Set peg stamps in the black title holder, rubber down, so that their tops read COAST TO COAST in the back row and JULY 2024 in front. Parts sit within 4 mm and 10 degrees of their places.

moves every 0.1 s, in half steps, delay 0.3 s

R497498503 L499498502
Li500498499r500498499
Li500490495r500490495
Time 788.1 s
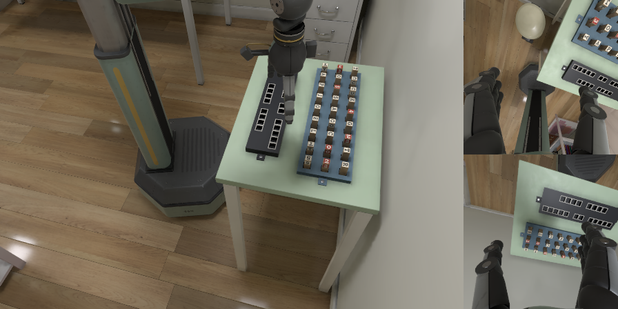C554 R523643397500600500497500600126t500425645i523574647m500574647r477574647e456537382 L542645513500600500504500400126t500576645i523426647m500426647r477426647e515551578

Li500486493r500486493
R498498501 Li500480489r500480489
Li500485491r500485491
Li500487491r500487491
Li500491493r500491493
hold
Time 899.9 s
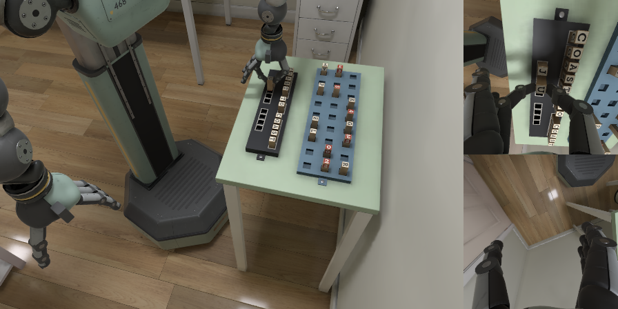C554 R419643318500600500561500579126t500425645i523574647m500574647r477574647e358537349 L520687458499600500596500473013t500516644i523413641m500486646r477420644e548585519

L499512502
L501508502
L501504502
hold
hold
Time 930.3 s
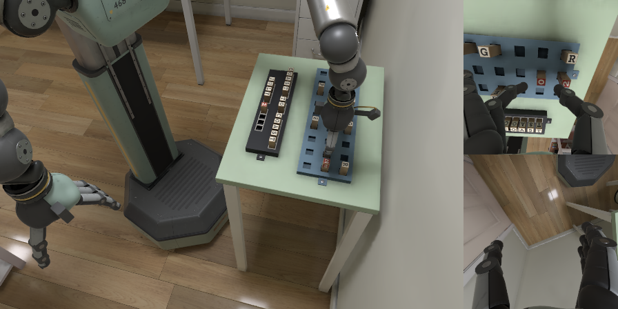C554 R419643318500600500561500579126t500425645i523574647m500574647r477574647e358537349 L555685393501600500472500404043t500531644i523397629m500470646r477397629e533578458

L499516504t500492500m500508500
L499520502t500489500m500511500
L499520502t500489500m500511500
L499516504t500495500m500504500e501528498
L499510504t500497499i500502502m500506498r500502502
L499506504t500500501i500499500m500501500r500501500
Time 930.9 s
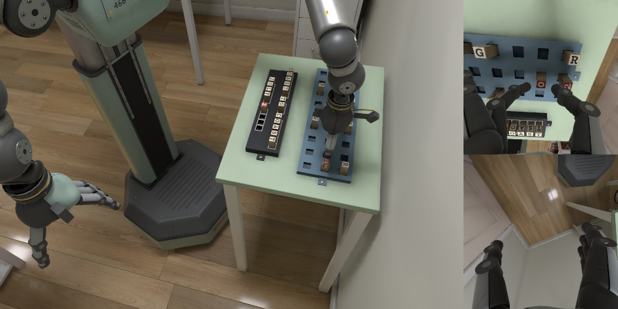C554 R419643318500600500561500579126t500425645i523574647m500574647r477574647e358537349 L555688393501600500472500404030t500525644i523397629m500477646r477397629e533580457

L499502502t500497501m500503501r500501500
Lt500497501m500502501r500499499
Lt500499500m500501500
L499490502t500496498i500501501m500506497r500500501
L499476504t500493497i500504503m500511495r500505505
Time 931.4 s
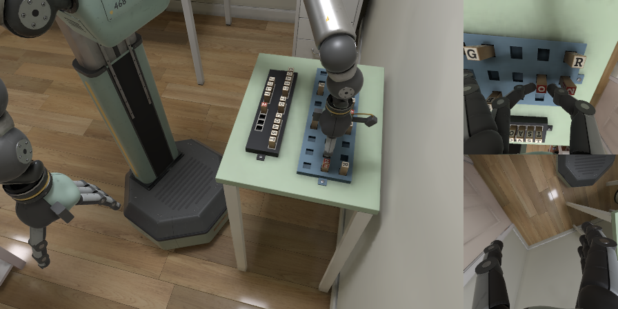C554 R419643318500600500561500579126t500425645i523574647m500574647r477574647e358537349 L555691393501600500472500404018t500520645i523397629m500484646r477399630e533584457

L501458504t500491497i500507506m500513495r500506505
L499444504i500507505r500506505
L490438509498492501500i500506505m500511496r500506505
L482442517500482500500i500507505r500506505
L470462529501468502500i500507504r500507505
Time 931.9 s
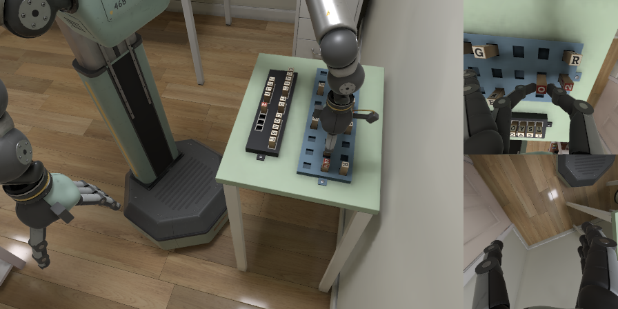C554 R419643318500600500561500579126t500425645i523574647m500574647r477574647e358537349 L555687393501600500472500404013t500517644i523402633m500487646r477401632e534581458

L459482540501456502500
L451492548500448500500i500505503e522496544
L445496552500442500500i500507504r500504502e519498542
L442496555500438500500
L442496555501438502500r500505503
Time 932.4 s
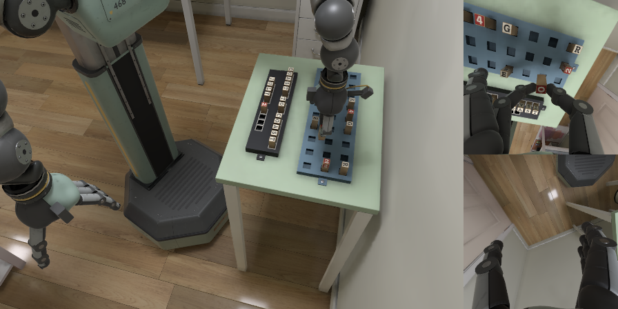C554 R419643318500600500561500579126t500425645i523574647m500574647r477574647e358537349 L550675398500600500490500400012t500517645i523411640m500486646r477409639e539574467

L442498555501438502500i500503501r500505503
L441500553501438502500e510502528
L443502552500438500500i500503501e506490523
L443504552500438500500e503484518
L443506552501440502500
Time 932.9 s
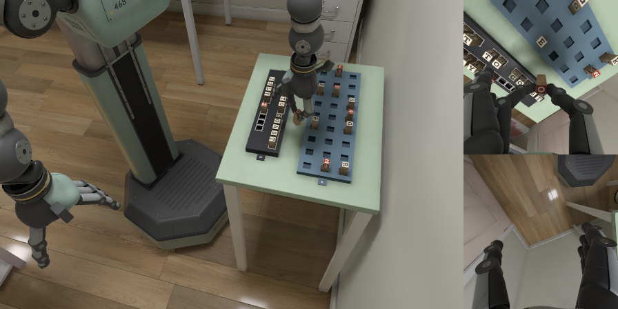C554 R419643318500600500561500579126t500425645i523574647m500574647r477574647e358537349 L533674412500600499549499413012t500517645i523419644m500486646r477416642e544575480

L447506549501444502500
L455508543501452502500
L467508531500462500500
L476508521500476500500
L485508514501486502500
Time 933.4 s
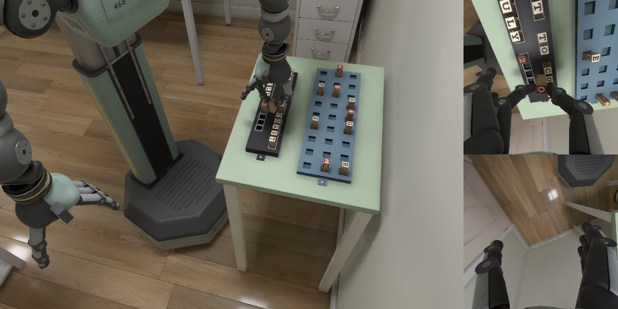C554 R419643318500600500561500579126t500425645i523574647m500574647r477574647e358537349 L518676426500600500588499452012t500517645i523422645m500486646r477418644e546574486

hold
hold
hold
L499508502
L499518502
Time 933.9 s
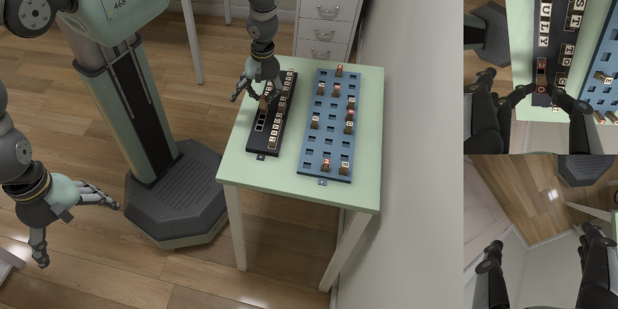C554 R419643318500600500561500579126t500425645i523574647m500574647r477574647e358537349 L512678431500600500596500472012t500517645i523422645m500486646r477418644e547577488

L499528502
L499534502
L499530502
L499524504
L501518504
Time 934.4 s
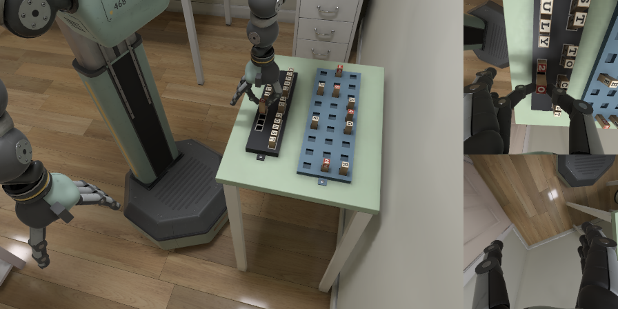C554 R419643318500600500561500579126t500425645i523574647m500574647r477574647e358537349 L512683431500600500596500472012t500517645i523422645m500486646r477418644e547580487

L499516502
L499516502
L499514502
L501510502
L501508502e499502496
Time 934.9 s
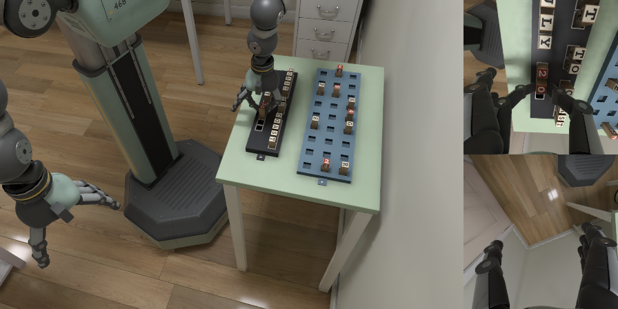C554 R419643318500600500561500579126t500425645i523574647m500574647r477574647e358537349 L512689431500600500596500472012t500517645i523422645m500486646r477418644e547584486

Le499498496
hold
hold
L499500502t500494498m500508497
L499502502t500498499m500503499
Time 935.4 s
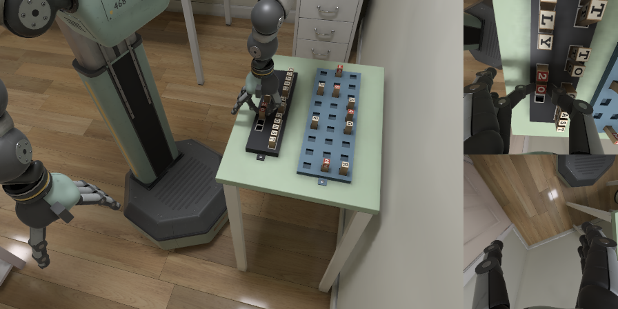C554 R419643318500600500561500579126t500425645i523574647m500574647r477574647e358537349 L512692431500600500596500472012t500517645i523422645m500486646r477418644e546585486

Lt500501500m500499500
hold
Lt500501500m500499500
Lt500501500
L501498502t500503500m500497500
L501492502t500507500i500492496m500493500r500493496
L501478502t500510500i500484491m500489500r500488493
L501466502t500511500i500483490m500489500r500488492
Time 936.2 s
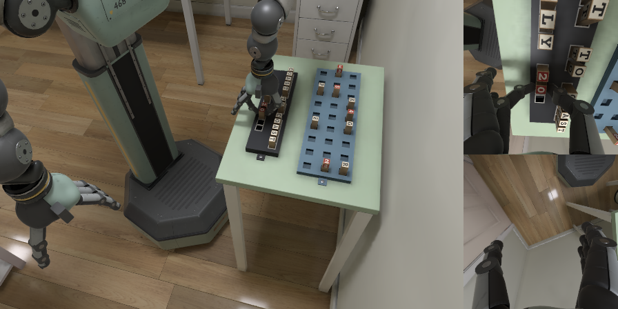C554 R419643318500600500561500579126t500425645i523574647m500574647r477574647e358537349 L512692431500600500596500472017t500519645i523422645m500484646r477418644e546586486

L507458494499492498500i500485490r500491493
L514458484500482500500i500490492r500492494
L529472468500468500500i500493495r500492493
L539486452500456500500r500494495
L545496445500446500500i500498498m500499500r500497497e492504469
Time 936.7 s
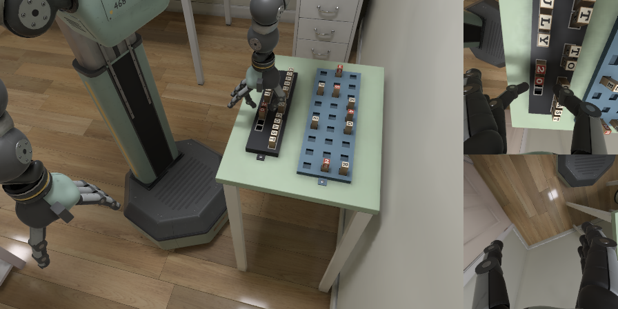C554 R419643318500600500561500579126t500425645i523574647m500574647r477574647e358537349 L513685429500600500597500476040t500530645i523403634m500472646r477405636e547582486

L552496437500440500500i500499499r500497498e490504463
L553496434500438500500e486494456
L552498437500440500500r500497497e480490447
L553500434499438498500e480500449
L552500437498440499500e479516452
